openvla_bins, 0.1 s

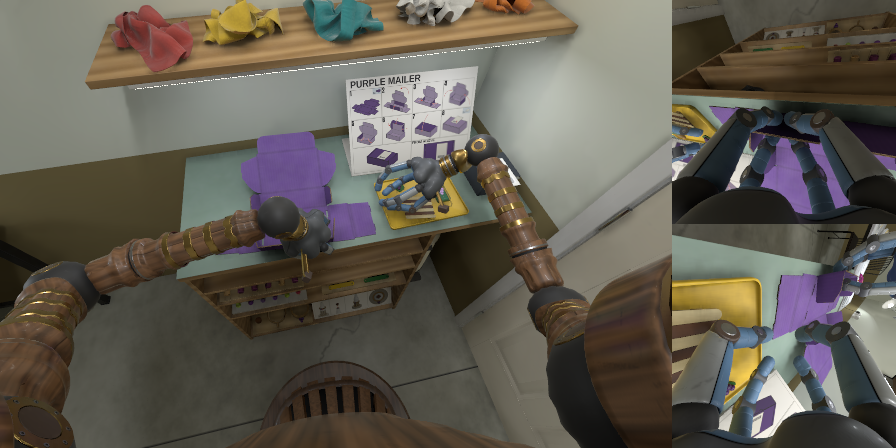R 153 -84 909, -79 38 48, -55 -78 -29, 49, tips 0 -35 179, 35 0 179, 0 34 179, -35 0 179. L -52 48 848, 21 21 95, -58 81 -6, 11, tips 0 14 179, 16 0 179, 0 -16 179, -15 0 180. Base. Head -7 57. Camera 1643, 0 -54 -84

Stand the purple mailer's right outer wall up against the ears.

128 128 128 128 128 128 65 128 128 128 128 128 128 128 128 128 128 128 128 128 128 128 128 129 128 0 128 129 128 126 128 128 128 130 128 127 128 128 128 128 128 128 128
